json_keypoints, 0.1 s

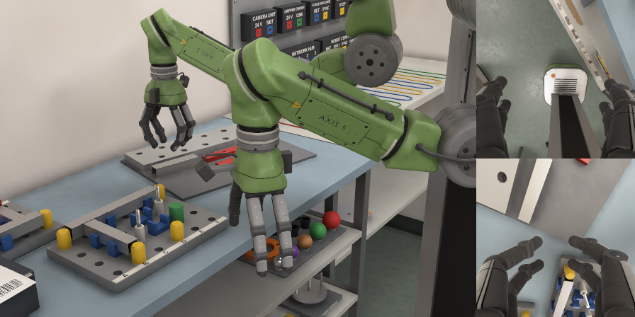R 421 -436 121, 1 1 -100, -75 66 0, 34, tips 18 -25 147, 18 26 147, -18 25 146, -18 -25 146. L 373 109 154, 0 0 -100, 0 -100 0, 126, tips 18 74 147, 18 -74 147, -18 -74 147, -18 74 147. Base. Camera 603 868 606, -24 -90 -38, -96 26 -2
{"right": {"points": [420.8, -437.3, 240.7, 442.0, -454.2, 120.7, 401.0, -418.4, 120.8], "thumb": [18.5, -24.9, 147.0], "index": [18.4, 25.5, 146.7], "middle": [-18.4, 24.9, 146.4], "ring": [-18.4, -25.5, 146.1]}, "left": {"points": [373.2, 109.1, 274.2, 373.0, 36.0, 154.2, 372.9, 182.1, 154.2], "thumb": [18.4, 74.0, 146.6], "index": [18.4, -74.1, 146.5], "middle": [-18.4, -74.1, 146.5], "ring": [-18.4, 74.1, 146.5]}, "base": [0.0, 0.0, 0.000]}

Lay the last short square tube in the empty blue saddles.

{"right": {"points": [398.5, -486.3, 228.0, 414.6, -508.4, 108.0, 382.6, -464.1, 108.0], "index": [18.4, 25.1, 146.7], "middle": [-18.4, 24.6, 146.5], "ring": [-18.4, -25.7, 146.2]}, "left": {"points": [373.1, 108.9, 274.1, 373.0, 35.9, 154.1, 373.0, 182.0, 154.2]}}
